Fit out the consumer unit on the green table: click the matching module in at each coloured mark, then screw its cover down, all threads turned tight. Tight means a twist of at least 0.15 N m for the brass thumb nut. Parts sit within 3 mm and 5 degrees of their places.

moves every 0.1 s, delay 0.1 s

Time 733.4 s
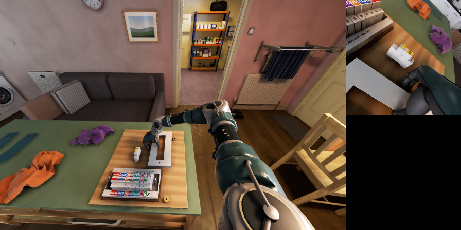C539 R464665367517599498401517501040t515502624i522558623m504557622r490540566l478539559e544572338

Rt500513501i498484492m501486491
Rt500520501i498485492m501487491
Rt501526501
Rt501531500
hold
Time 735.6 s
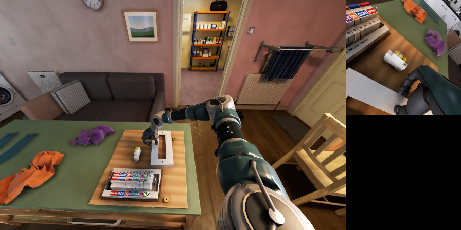C539 R464654367516599498401516501002t513527623i520542615m506546613r490540566l478539559e547566338

R499458496499503500500
R497464491499508502500
R495472485500514503500
R494481481501520505500
R493488478502524506500
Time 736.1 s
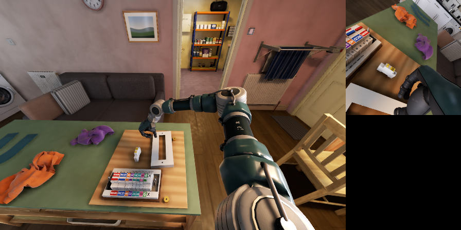C539 R463635364514599497402514511017t510509624i520539613m505542611r490540566l478539559e553557337

R493493476502526507500
R492495475502526507500e504495498
R492497475503527506500e500499500
R491498475504527505500
R490499475504527506500
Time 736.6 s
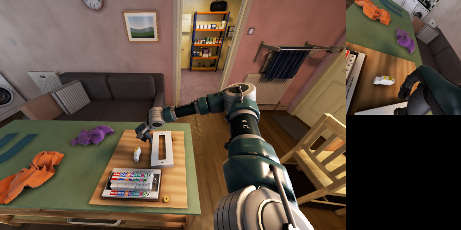C539 R459631353503600497415504553017t510508624i520538613m505542611r490540566l478539559e557554336

R491500475505526506500
R491499475506526505500
R490499475506526504500e465509508
R490500475506527503500e457509508
R490502474507527503500e449512506
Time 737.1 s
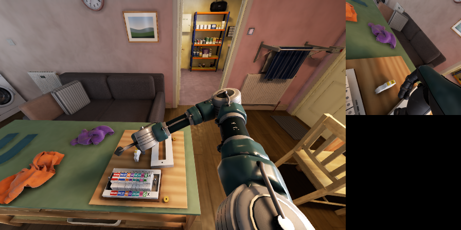C539 R454631341495600507448491585017t510508624i520538613m505542611r490540566l478539559e546560339

R491502474507526502500e445516502
R491504475507526501500e444518499
R491508476507527500500e440519494
R492511479506522500500e447511492
R494513484504513500500e465507493
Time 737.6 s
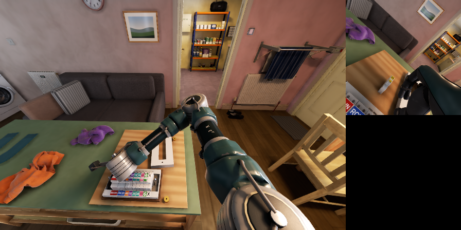C539 R450633330498598521491479597017t510508624i520538613m505542611r490540566l478539559e519567340

R498511491502506500500e482505495
R500507496
hold
R500500499
hold
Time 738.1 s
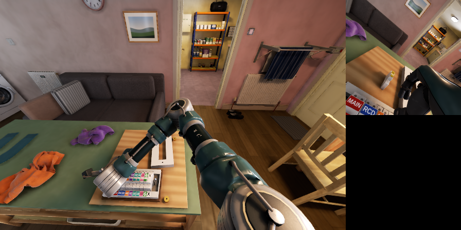C539 R449637326501597524504476597017t510508624i520538613m505542611r490540566l478539559e509570338

hold
hold
R501500499
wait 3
R505500509498491499500
R510500519495481499500
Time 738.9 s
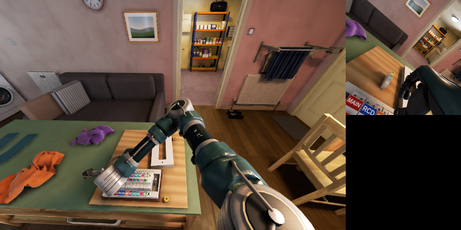C539 R449637326501597524504476597017t510508624i520538613m505542611r490540566l478539559e509570338

R515499527493473499500
R516500528492468499500e572476505
R515500528492466498500e572477499
R514500528492465496500
R513499528492465495500
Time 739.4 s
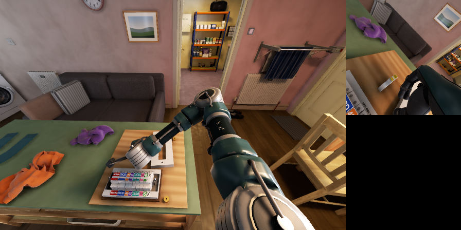C539 R455638338495599511459487591017t510508624i520538613m505542611r490540566l478539559e538560340

R513500528493465495500e544489489
R512500527494468495500e530491491
R511500524495471495500e512487495
R509499522496473495500
R508500520498475495500
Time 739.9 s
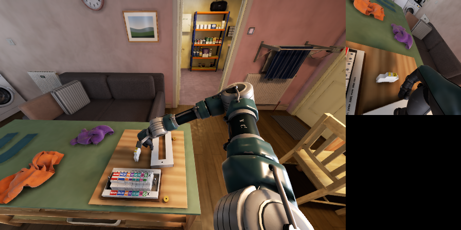C539 R462638351501600497416503554017t510508624i520538613m505542611r490540566l478539559e556552336

R507503518499477495500e496498501
R508505517499477494500e499516502
R509509517499473493500e498527503
R509514516499472493500
R507523512499479495500
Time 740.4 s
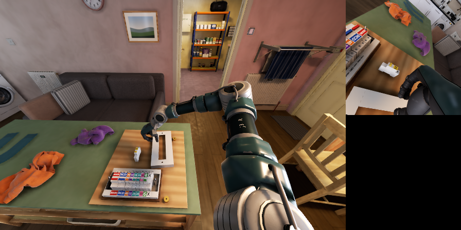C539 R466640362512599497402512514017t510508624i520538613m505542611r490540566l478539559e554554337

R504528508500488497500
R502528503500494499500
R501522500
R500512498
hold
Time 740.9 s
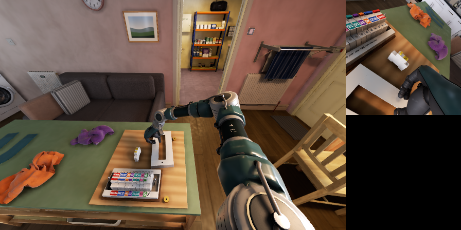C539 R468653366517599499402517492017t510508624i520538613m505542611r490540566l478539559e549564338

hold
hold
Rt501506500i500506505m501507507
Rt500499500i501515508m502514509
Ri501516508m501515509
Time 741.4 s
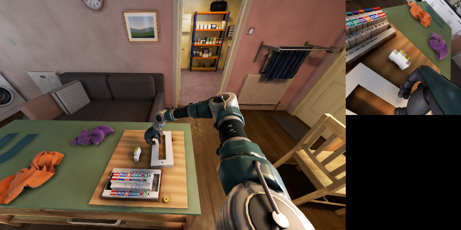C539 R468654366517599499402516492019t510511624i520542616m506546615r490540566l478539559e548564338

Ri500515506m498515507
Rt500499500i500515504m498515505
Ri500514503m498514503
Ri501513502m499510501
hold
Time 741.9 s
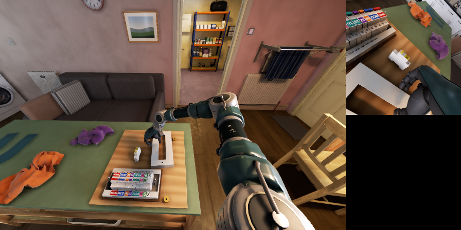C539 R468654366517599499402516492046t510508624i521567625m504570625r490540566l478539559e548564338

Ri500505500
hold
hold
hold
R500507499501500500500
R499514499
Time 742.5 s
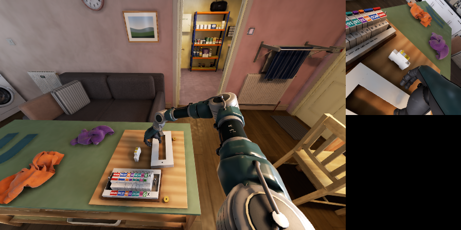C539 R468654366517599499402516492051t510508624i521574625m504573625r490540566l478539559e548564338

R500518498e493509501
R499516499e492507501
R499514499
R498511498
R497508498
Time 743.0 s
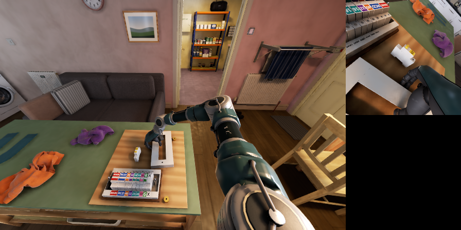C539 R468663366517599499402517493051t510508624i521574625m504573625r490540566l478539559e545567339

R496504498
R497502498
hold
Rt501501500
hold
Rt502501500i500493500m500493500
Rt503501500i501492501m500489499
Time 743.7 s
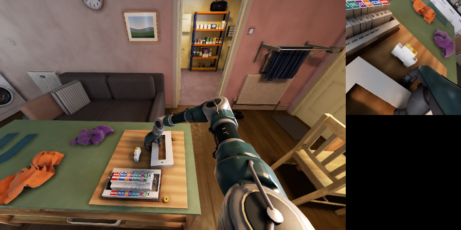C539 R467665366516599500402516493052t510507624i521574625m504573625r490540566l478539559e544569339

Rt503501500i501485497m500486496
Rt503501500i500484495m500485495
Rt502500500i499483494m501485492
Ri499484493m501485492
Rt502505501i499484493m501485491
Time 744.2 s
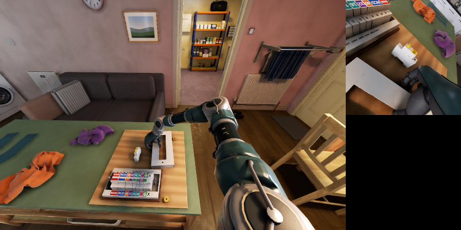C539 R467665366516599500402516493040t513504624i522559623m504559622r490540566l478539559e544569339

Rt501509501i498484492m501486491
Rt501513502m501486491
Rt501519502
hold
hold
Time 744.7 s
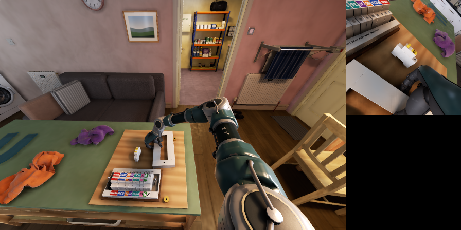C539 R467665366516599500402516493041t514496624i519551620m507552618r490540566l478539559e544569339

hold
hold
R500498498
R500497498
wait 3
R499497499
R498495499
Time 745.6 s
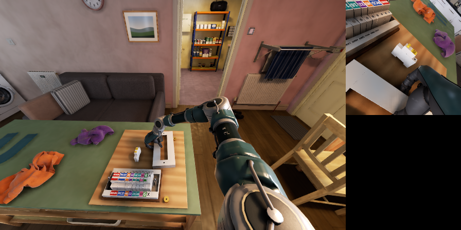C539 R467665366516599500402516493041t514496624i519551620m507552618r490540566l478539559e544569339

R498493498
R498490498
R498489498
R498487498
R499488498
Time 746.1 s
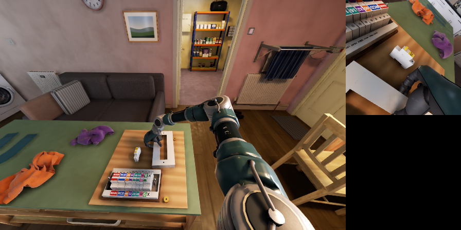C539 R466661366516599500402516493031t515502625i519547618m506549616r490540566l478539559e544568339

R501492499
R501496498500500499500
hold
hold
hold
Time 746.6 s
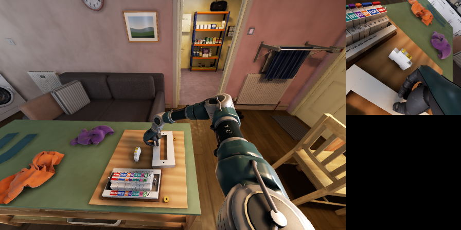C539 R466658366517599500402517493009t515518626i520540614m505542612r490540566l478539559e545566339

Rt500497498i501504504m500504505
Rt499496498i500516508m500514509
Ri500516508m499515509
Ri500515505m499514507
Rt500499500i500514503m499514504
Ri500513502m500513503
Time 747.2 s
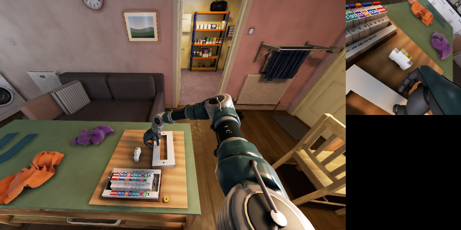C539 R466658366517599500402517493029t515514624i520557623m504558622r490540566l478539559e545566339

Ri500513501m500513502
Ri501513501m500512501
hold
hold
hold
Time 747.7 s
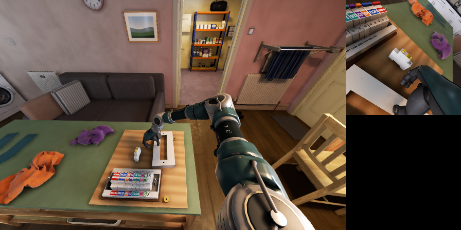C539 R466658366517599500402517493049t515513624i521578625m504577625r490540566l478539559e545566339

hold
R515499499500501502500
R528500500499501503500
R523502500499501503500
R504505498
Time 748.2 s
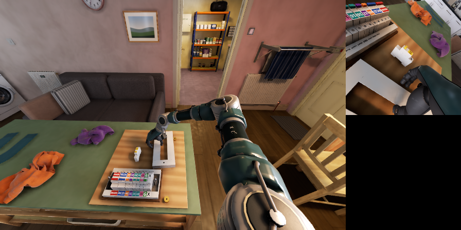C539 R473658367514599499401514494051t515513624i521579626m504579625r490540566l478539559e551566338

R494509498
R495512498i500499499e491505502
R497511498i500499500
R496509498
R494506498
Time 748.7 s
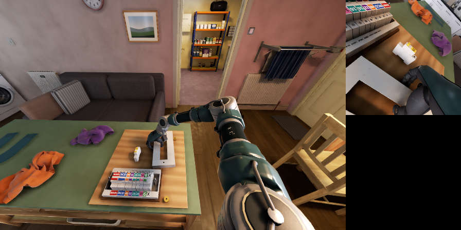C539 R471663366514599498401514494051t515513624i521579625m504579625r490540566l478539559e549568338

R491502498
R490499498
R491499498t500504500i500501500
Rt501508500
Rt501512500
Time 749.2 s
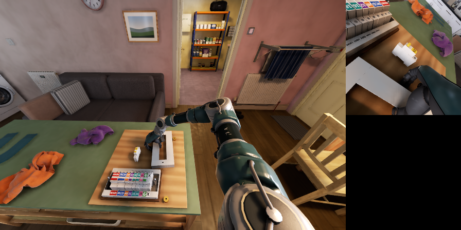C539 R468664366514599498401514494055t515509624i521579626m504579625r490540566l478539559e546569338

Rt502515500
Rt502515499
hold
Rt500507498m500499500
Rt499500499i500489501m500490501
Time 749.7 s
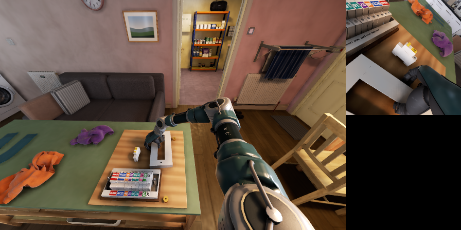C539 R468664366514599499401514494044t516520624i521579626m504579625r490540566l478539559e546569338

Rt498492499i501492501m499492502
Rt497486499i501492501m499491502
Rt498486500i502492501m499491502
R501499499t499492501i502492501m499491501
Rt501502501i501492500m500489499
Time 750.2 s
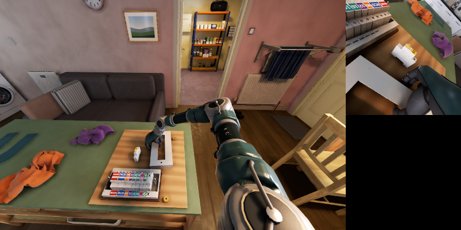C539 R467664366513599499401513494048t513505624i523568628m503568629r490540566l478539559e546569339

Rt501507500i499488498
Rt501507500
Rt501508500
Rt502514501
Rt502519500i499494499
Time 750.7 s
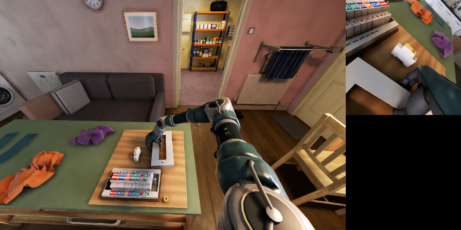C539 R467664366513599499401513494040t514508624i523563628m503563629r490540566l478539559e546569338

Rt503523499
Rt503525497
R499499498t503524497
R499497498t503524497
R499493498
R499490498t502523497
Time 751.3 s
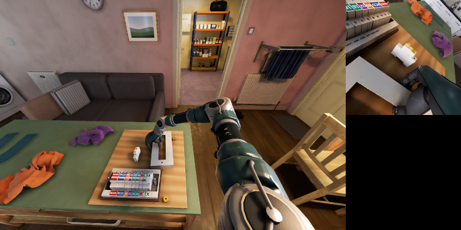C539 R467664366513599498401513493039t515512625i524566628m502566630r490540566l478539559e546569338

R499485499t502521497
R500482499t501519497
R499478499
R499478498e500488501
R499483499
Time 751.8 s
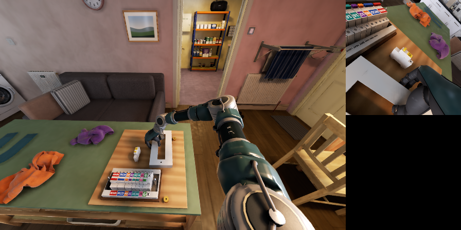C539 R467658366513599499401513493042t516512625i524569629m502569630r490540566l478539559e548566338

R501493498t498494500
R502502498
hold
Rt500499500i500502500m500502500
Rt499496499i498506500m501506499
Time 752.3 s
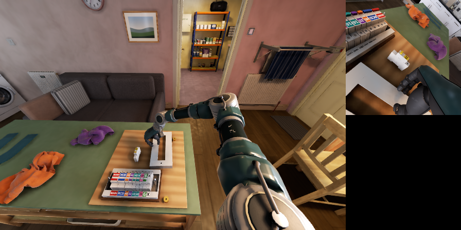C539 R467655366514599499401513494029t514515625i522557627m503559627r490540566l478539559e549565338

Rm501506499
Rt499496500i498506500m501506499
Ri500506500m500506499
Ri500506500m500506499
Ri500506499m500507499
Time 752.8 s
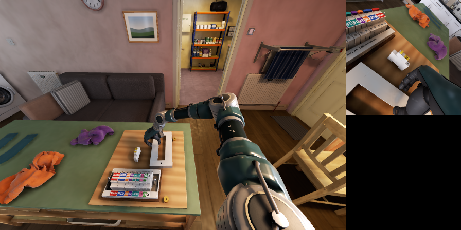C539 R467655366514599499401514493040t513511624i520565627m504567626r490540566l478539559e549564338

Ri500506499m500508500
Ri500506499
Ri501507500
hold
hold
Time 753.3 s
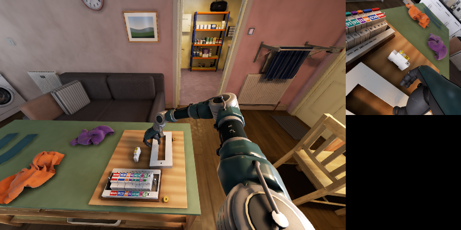C539 R467655366514599499401514494050t513511624i521575625m504577626r490540566l478539559e549565338

Ri500501500
hold
R501504499501501499500
R503511499501503498500
R504516499501504498500
R504517499
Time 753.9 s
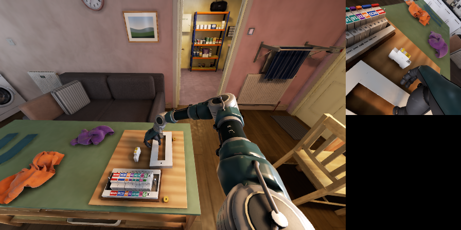C539 R468659366516599499401516497052t513511624i521577626m504577626r490540566l478539559e548566339

R503515498
R501513498
R498510499
R497507498
R498503498
